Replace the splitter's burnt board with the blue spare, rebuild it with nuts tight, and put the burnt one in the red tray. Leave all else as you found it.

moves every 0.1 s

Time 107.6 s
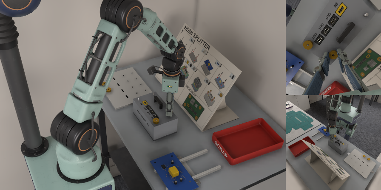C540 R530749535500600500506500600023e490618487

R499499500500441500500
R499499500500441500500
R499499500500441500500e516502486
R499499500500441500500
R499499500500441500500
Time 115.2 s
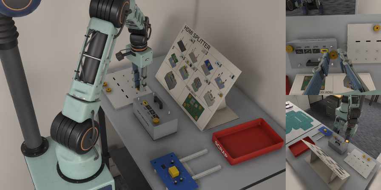C540 R500738558500600500435501576025e481616490

R460501531500508500500
R461503531500508501500
R461508531501509501500
R464514528501508500500e491515523
R467524526501507500500e492519526
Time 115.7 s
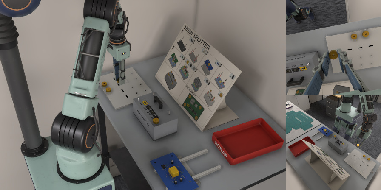C540 R477742576501600499450501586025e474622502

R473534522501506501500
R481541515501504501500
R489544509501502500500
R495541504
R498535501
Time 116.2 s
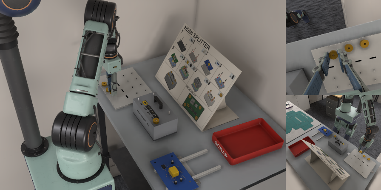C540 R469763582500600500454500589025e471635516

R500523500
R501514500
hold
R500503499
hold
hold
